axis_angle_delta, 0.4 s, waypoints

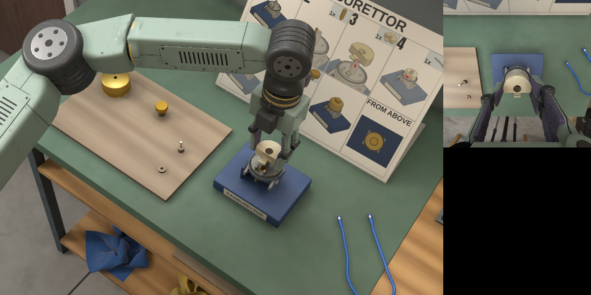R 621 -430 126, 0 0 -100, -33 -94 0, 49. Base. Camera -55 -486 1014, 59 12 -80, 29 -96 6

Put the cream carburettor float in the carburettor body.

position: 0.0 0.0 -1.5; gripper: 4.4
base: 0.0 0.0 0.0
